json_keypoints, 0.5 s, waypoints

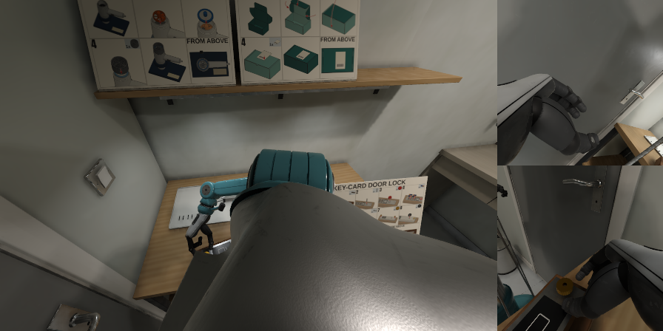R 272 -299 910, -43 43 -79, 70 72 0, 21, tips 15 22 124, 15 72 126, 7 44 74. L 117 267 950, 34 -92 -18, -94 -35 -1, 38, tips 15 -20 124, 21 -74 125, 4 -74 125. Base. Head -76 40. Camera 43 -82 1557, 19 -74 -65, -97 -25 0
{"right": {"points": [323.9, -349.9, 1005.7, 257.6, -313.3, 910.4, 286.2, -284.0, 910.6], "thumb": [14.9, 22.0, 124.5], "index": [15.2, 72.1, 125.6], "middle": [6.6, 43.9, 73.8]}, "left": {"points": [76.1, 377.9, 971.2, 89.7, 257.0, 949.9, 144.5, 277.2, 950.2], "thumb": [15.5, -20.2, 124.0], "index": [20.7, -73.5, 125.2], "middle": [4.0, -73.5, 125.2]}, "base": [0.0, 0.0, 0.000], "head": [-1.321, 0.707]}

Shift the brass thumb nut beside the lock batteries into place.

{"right": {"points": [332.3, -356.9, 1045.9, 264.6, -321.4, 950.9, 294.6, -290.3, 951.0], "thumb": [15.0, 20.4, 124.4], "index": [15.2, 73.4, 125.6], "middle": [6.6, 44.0, 72.9]}, "left": {"points": [76.1, 377.9, 971.2, 89.6, 257.0, 949.9, 144.6, 277.2, 950.2], "thumb": [15.5, -19.5, 124.2], "index": [20.7, -73.7, 125.3], "middle": [3.9, -73.8, 125.2]}, "base": [0.0, 0.6, 0.000]}
